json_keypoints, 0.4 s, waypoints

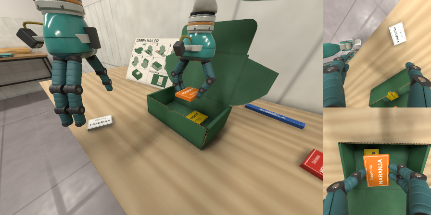R 507 -88 133, -1 1 -100, 69 72 0, 49, tips 0 -33 145, 12 33 146, -12 33 146. L 417 154 152, -1 0 -100, 100 -1 -1, 126, tips 0 75 145, 12 -74 147, -12 -74 147. Base. Head 0 33. Camera 197 0 270, 84 0 -55, 0 -100 0
{"right": {"points": [508.7, -89.4, 252.9, 483.3, -112.9, 132.9, 531.0, -63.0, 132.9], "thumb": [0.0, -33.3, 145.3], "index": [11.5, 32.8, 146.4], "middle": [-11.5, 32.9, 146.4]}, "left": {"points": [419.1, 153.2, 272.3, 490.5, 152.6, 151.3, 344.4, 154.6, 153.3], "thumb": [0.0, 75.2, 145.2], "index": [11.5, -73.6, 147.0], "middle": [-11.5, -73.6, 147.0]}, "base": [0.0, 0.0, 0.000], "head": [0.000, 0.577]}

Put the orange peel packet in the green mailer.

{"right": {"points": [562.1, -54.2, 243.6, 542.0, -70.8, 123.3, 581.8, -33.6, 123.9], "thumb": [0.0, -17.0, 141.5], "index": [11.5, 19.3, 143.6], "middle": [-11.5, 19.4, 143.5]}, "left": {"points": [418.8, 153.3, 272.4, 490.1, 152.6, 151.4, 344.2, 154.6, 153.4], "thumb": [0.0, 75.0, 145.2], "index": [11.5, -74.0, 146.9], "middle": [-11.5, -73.9, 146.8]}, "base": [0.0, -0.1, 0.000]}
